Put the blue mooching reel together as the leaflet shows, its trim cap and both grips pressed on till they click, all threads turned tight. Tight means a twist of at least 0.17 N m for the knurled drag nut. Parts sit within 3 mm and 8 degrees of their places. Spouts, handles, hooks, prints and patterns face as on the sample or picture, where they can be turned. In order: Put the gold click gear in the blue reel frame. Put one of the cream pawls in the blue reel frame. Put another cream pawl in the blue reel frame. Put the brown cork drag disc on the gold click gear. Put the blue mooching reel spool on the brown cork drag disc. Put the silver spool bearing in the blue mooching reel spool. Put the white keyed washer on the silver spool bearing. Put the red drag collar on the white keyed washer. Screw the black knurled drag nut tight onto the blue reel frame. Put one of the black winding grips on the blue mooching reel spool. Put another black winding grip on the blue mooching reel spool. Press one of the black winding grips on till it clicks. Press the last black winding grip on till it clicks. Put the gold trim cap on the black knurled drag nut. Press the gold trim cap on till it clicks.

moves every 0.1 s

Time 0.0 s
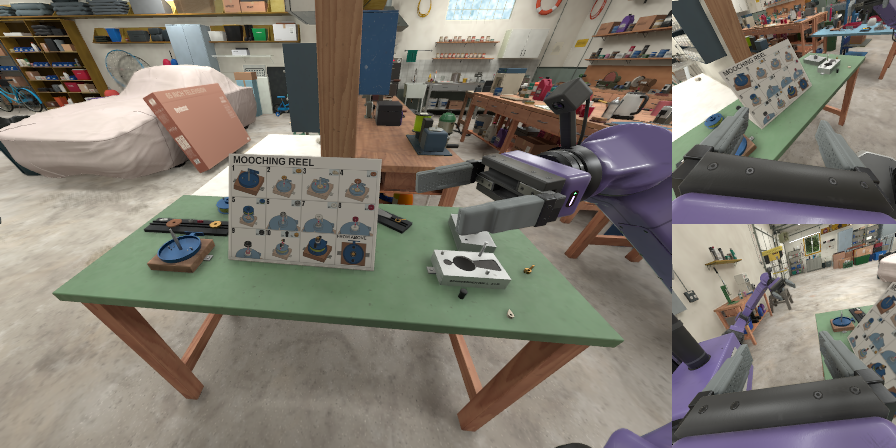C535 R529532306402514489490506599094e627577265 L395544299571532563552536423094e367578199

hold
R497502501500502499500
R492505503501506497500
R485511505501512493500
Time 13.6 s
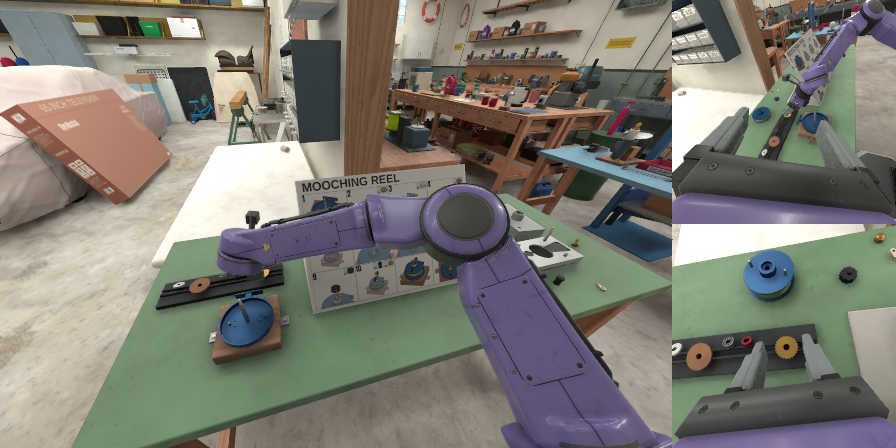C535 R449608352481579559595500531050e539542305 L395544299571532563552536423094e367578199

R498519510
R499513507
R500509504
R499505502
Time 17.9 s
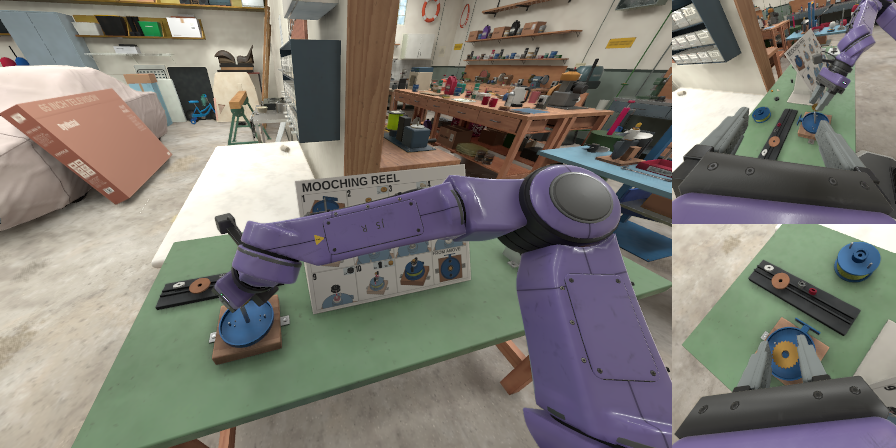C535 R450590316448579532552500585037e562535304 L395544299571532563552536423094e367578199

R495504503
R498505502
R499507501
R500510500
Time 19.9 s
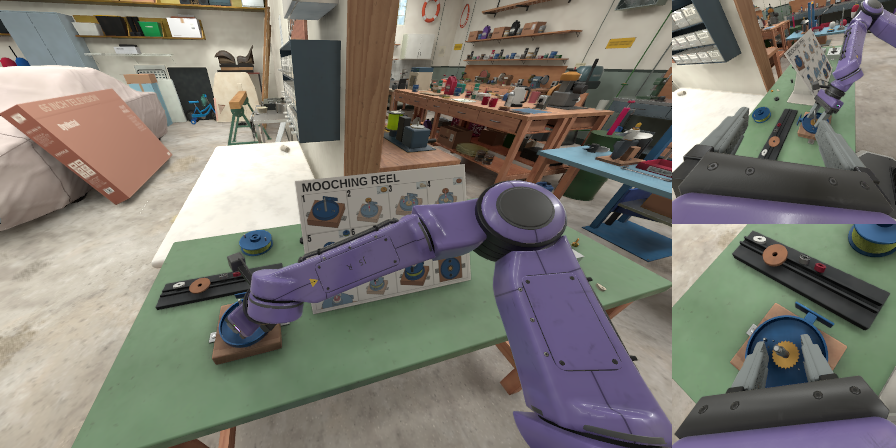C535 R449611317447579532552500585047e557542309 L395544299571532563552536423094e367578199

hold
hold
R501498500
R502493499
R504485498
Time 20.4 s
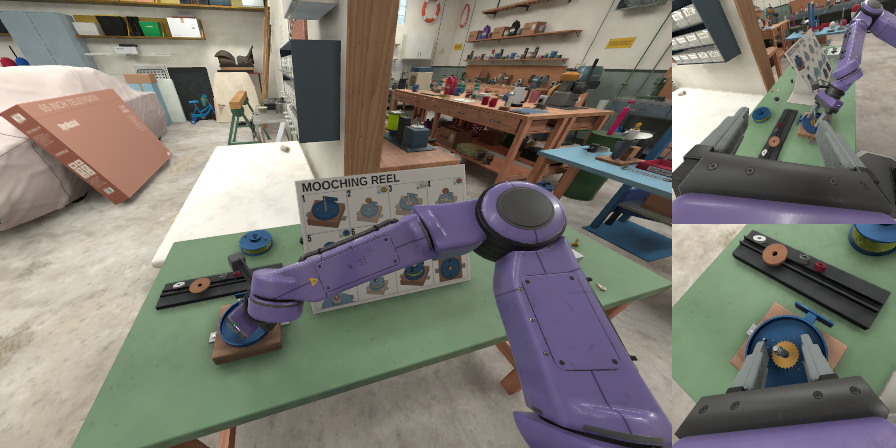C535 R449611317447579532552500585047e558543309 L395544299571532563552536423094e367578199

R508475497
R513466496501501500503
R524459497500502500500
R536456499500503499500
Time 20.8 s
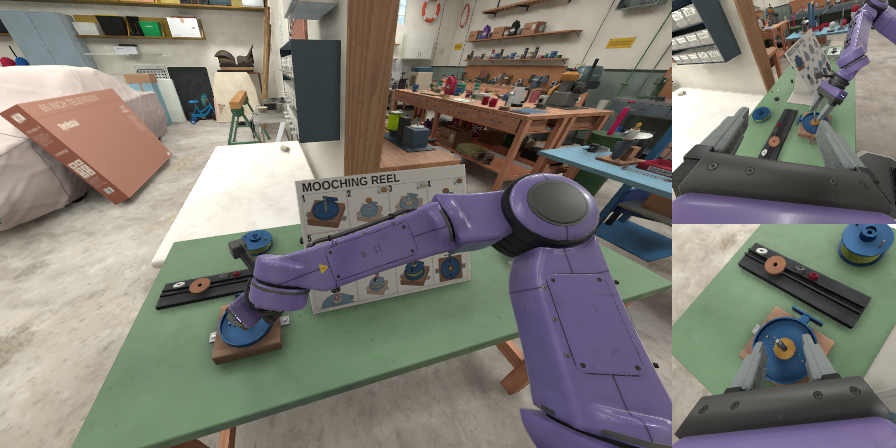C535 R453600316448578533553500585050e564538306 L395544299571532563552536423094e367578199

R548459502500505499500
R555465504500506499500
R560472505500508500500
R563478506499508500500
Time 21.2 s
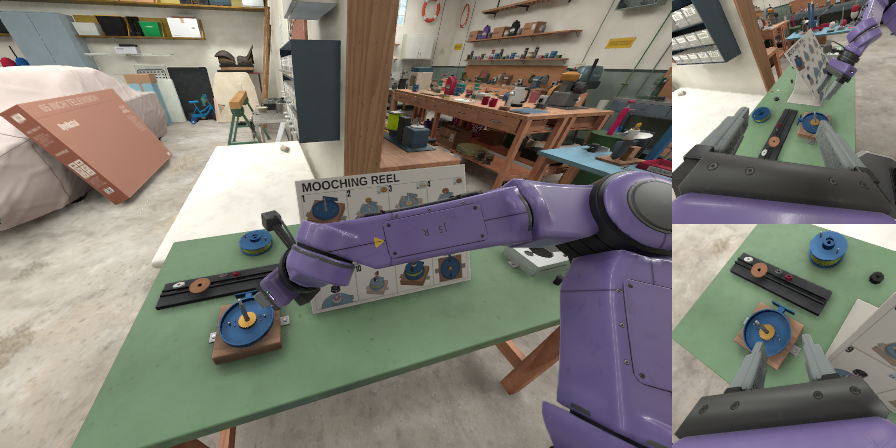C535 R471587317450579536558500581050e582536299 L395544299571532563552536423094e367578199

R565483507499508499500
R567487508499508499500
R567489508500509499500
R567491507500509499500
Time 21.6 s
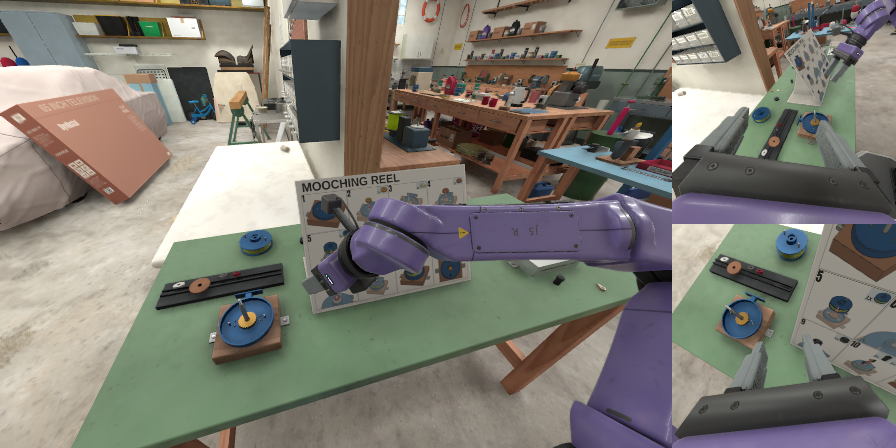C535 R494582320454579541566500575050e603542289 L395544299571532563552536423094e367578199

R567493507499509499500
R568494507499508499500
R568496508499509499500
R568498508500509499500
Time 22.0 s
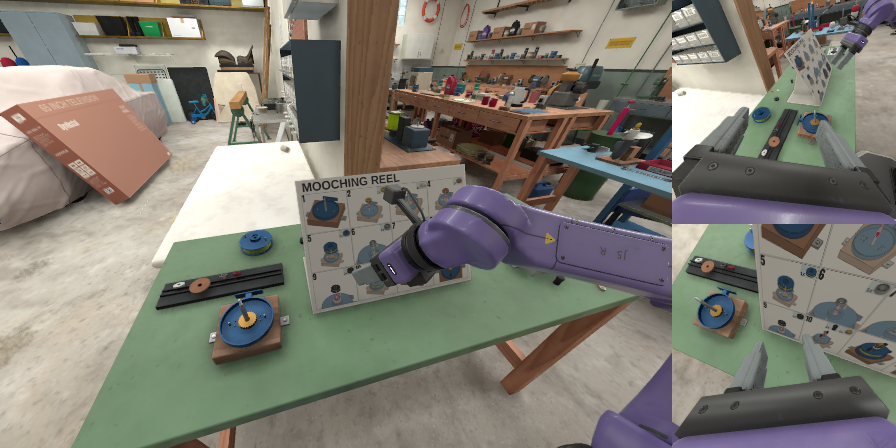C535 R517579322458579545573500568050e619557277 L395544299571532563552536423094e367578199

R568500507500509499500
R568500507499509499500
R568501507499509498500
R568502508499509498500e509550471
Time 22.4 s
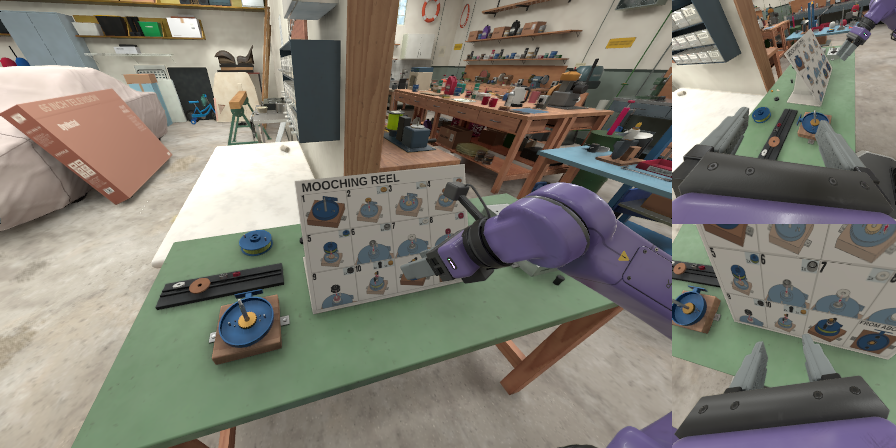C535 R538579324462579548579501561050e627577266 L394544299571532563552536423094e367578199

R568503508499509499500e505544470
R569504508499509499500
R569505507499509499500
R569506507500509499500
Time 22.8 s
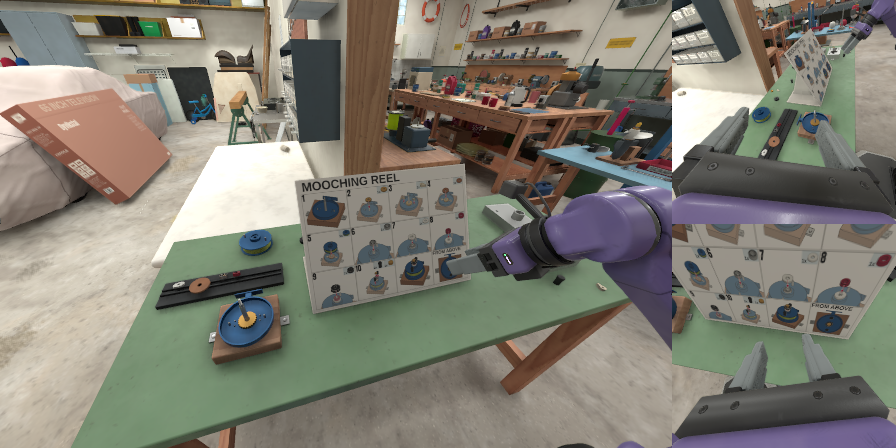C535 R561579326467579551585500553050e628591256 L395544299571532563552536423094e367578199

R568507507499509499500
R569507507499509499500
R569508507499509499500
R569509507500509499500
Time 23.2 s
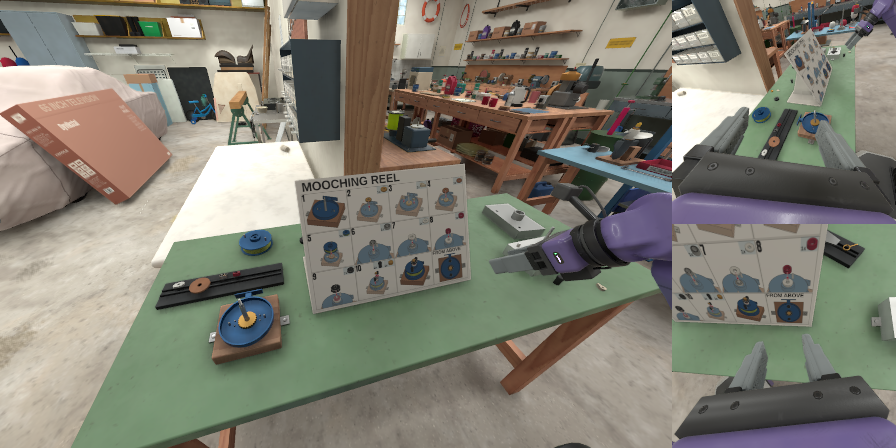C535 R588582329473580554590501543050e627599247 L395544299571532563552536423094e367578199

R568510507500509498500
R568511507499509498500
R568512507499509499500
R568513507499509499500
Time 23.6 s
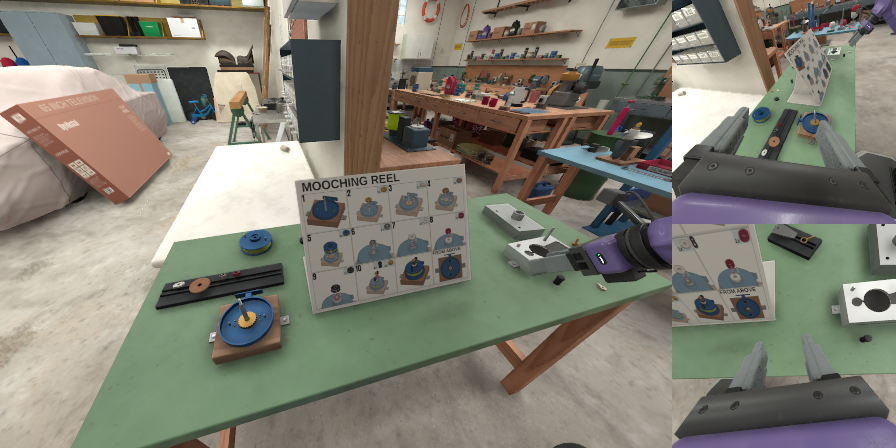C535 R611585331479580556594500534050e626601241 L395544299571532563552536423094e367578199

R568514507500509499500
R568515507500509499500
R568515507500509499500
R568516507500509499500
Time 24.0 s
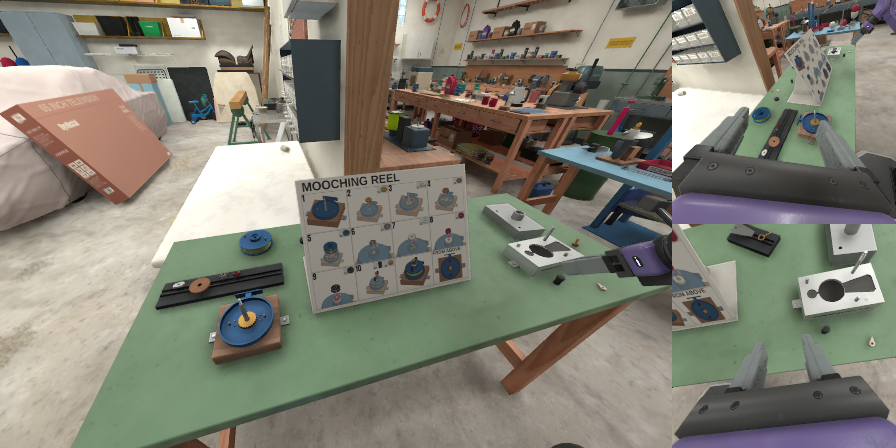C535 R634590333485580558597500525050e626600240 L395544299571532563552536423094e367578199

R567518507499509499500
R567519507499509499500
R566520507499509499500
R565522507500509499500
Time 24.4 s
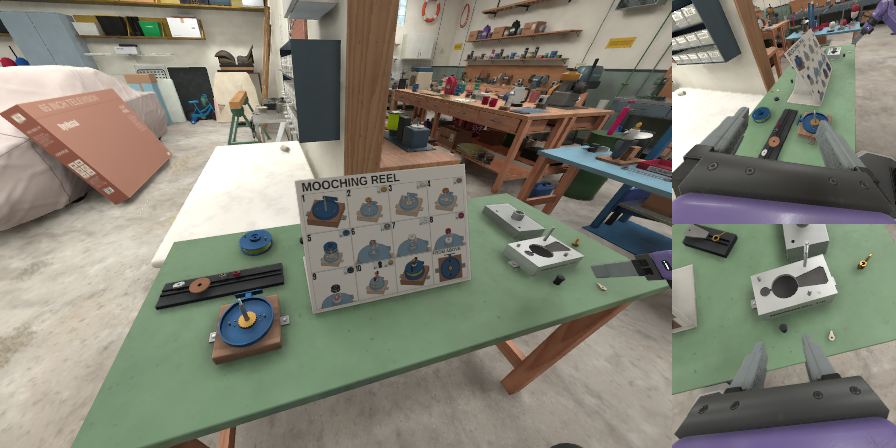C535 R657596336491581558599501515050e627597242 L395544299571532563552536423094e367578199

R558522507500508499500
R550522506500507499500
R537519505
R525517505500504499500
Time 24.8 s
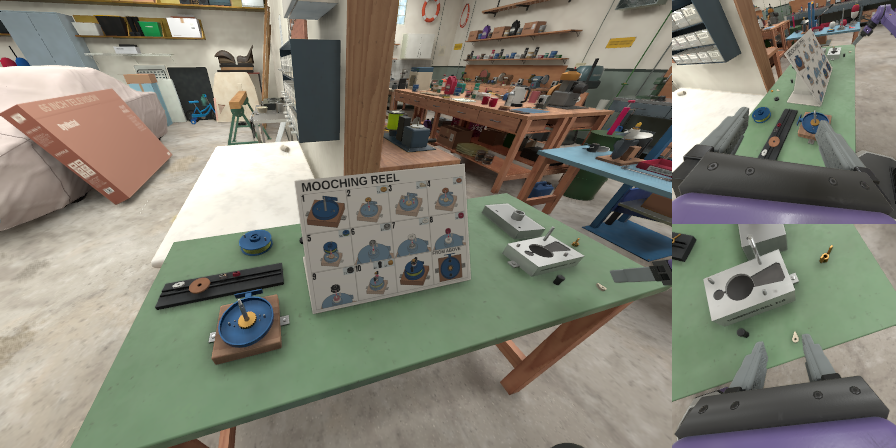C535 R673603338495581559600501508050e628594247 L394544299571532563552536423094e367578199

R513512504
R506508503
hold
hold
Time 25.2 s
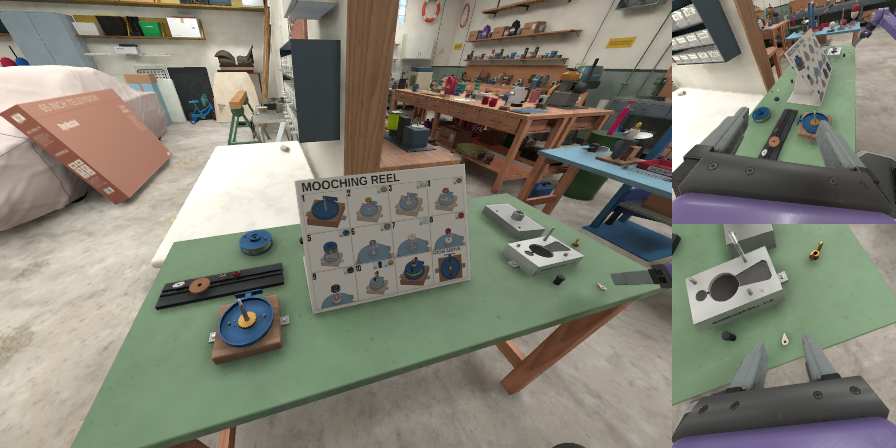C535 R678607339497581559600500505050e628594249 L395544299571532563552536423094e367578199

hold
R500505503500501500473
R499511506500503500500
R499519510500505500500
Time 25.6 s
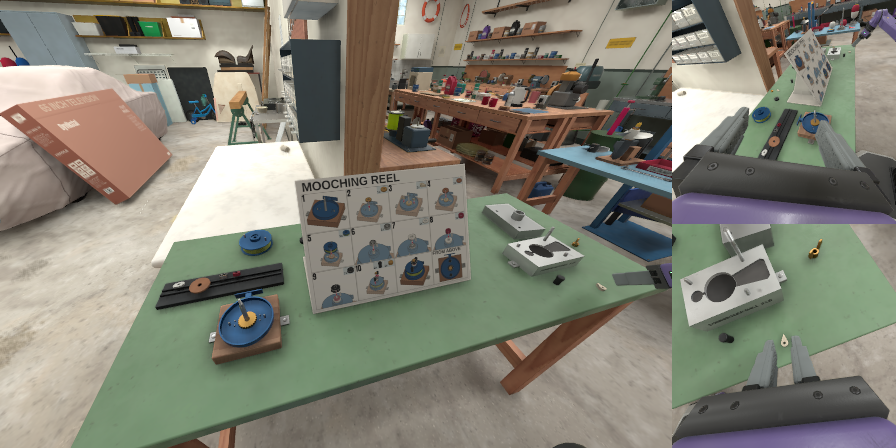C535 R678609340498581559600500503023e628595249 L395544299571532563552536423094e367578199

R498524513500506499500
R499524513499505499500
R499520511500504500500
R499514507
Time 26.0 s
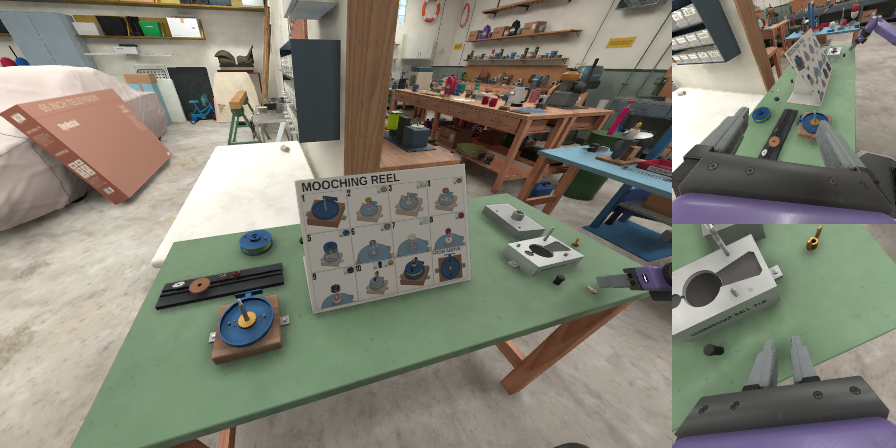C535 R678617344502581558600499498023e627597249 L395544299571532563552536423094e367578199

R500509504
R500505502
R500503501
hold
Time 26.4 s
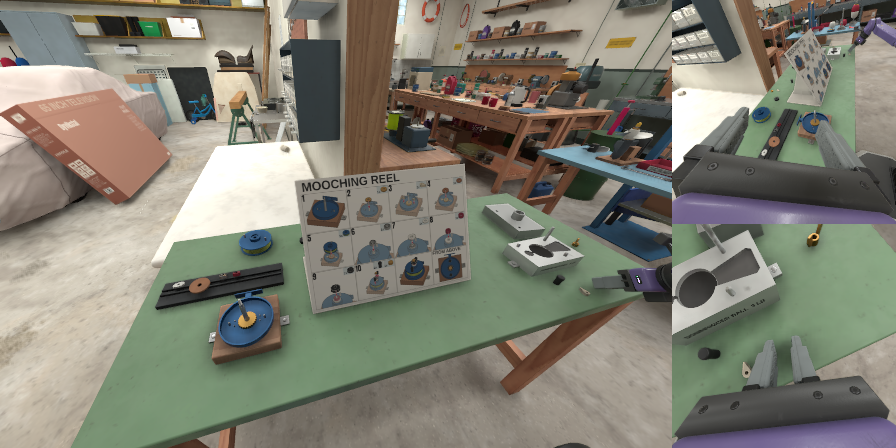C535 R678619345502581559600500497023e627598250 L395544299571532563552536423094e367578199

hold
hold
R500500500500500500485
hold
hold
